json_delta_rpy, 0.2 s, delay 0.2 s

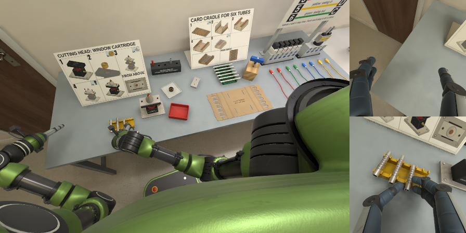R 454 142 34, 75 -3 -66, 23 -93 29, 17, tips 0 -18 146, 12 16 146, -12 16 146. L 493 471 122, 60 21 -77, 35 -94 2, 126, tips 0 75 145, 12 -74 147, -12 -74 147. Base. Camera 92 -19 755, 43 -15 -89, -32 -95 0

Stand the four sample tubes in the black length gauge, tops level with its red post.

{"right": {"grip": 0.04, "thumb": {"thumb_x": 0.0, "thumb_y": 2.5, "thumb_z": 0.0}, "middle": {"middle_x": 0.0, "middle_y": -12.7, "middle_z": -6.1}}}
